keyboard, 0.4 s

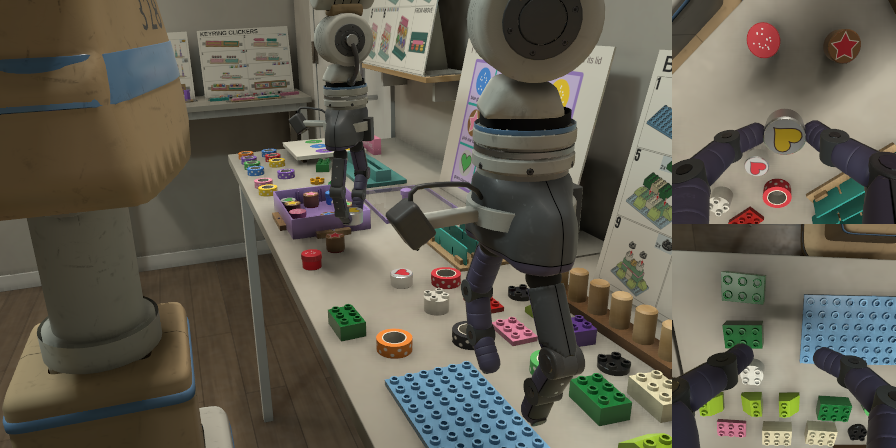R 109 245 367, 0 100 0, -26 0 96, 43, tips 0 -30 146, 0 29 146. L 10 273 839, 1 100 0, 38 0 92, 25, tips 0 22 145, 0 -20 146. Base. Camera 363, -2 33 94, 100 5 0

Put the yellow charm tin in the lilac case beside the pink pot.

L> a23 w94 e1 x15
